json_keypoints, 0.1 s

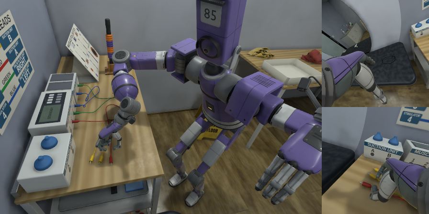R 547 -118 818, 16 35 -92, 91 -42 0, 14, tips 17 26 106, 17 67 108, 6 43 74, -10 40 66. L 372 389 1165, 0 0 -100, -100 0 0, 96, tips 15 12 123, 21 -106 124, 4 -106 125, -13 -107 122. Base. Camera 728 386 1517, -52 -57 -64, -78 62 8
{"right": {"points": [527.1, -160.0, 929.0, 531.4, -110.4, 818.5, 562.1, -124.7, 818.5], "thumb": [17.3, 26.4, 106.4], "index": [17.2, 67.2, 107.6], "middle": [5.8, 43.2, 73.8], "ring": [-9.9, 40.3, 65.8]}, "left": {"points": [372.3, 389.5, 1284.7, 314.3, 389.5, 1164.7, 430.3, 389.5, 1164.7], "thumb": [15.0, 12.0, 123.1], "index": [21.1, -105.7, 124.2], "middle": [4.0, -106.2, 125.3], "ring": [-12.6, -106.9, 121.5]}, "base": [0.0, 0.0, 0.000]}

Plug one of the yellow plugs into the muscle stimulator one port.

{"right": {"points": [527.6, -158.1, 927.6, 532.0, -108.5, 817.1, 562.6, -122.7, 817.1], "thumb": [17.2, 26.5, 106.3], "index": [17.9, 67.8, 107.6], "middle": [5.8, 44.1, 73.3], "ring": [-9.9, 40.6, 65.9]}}
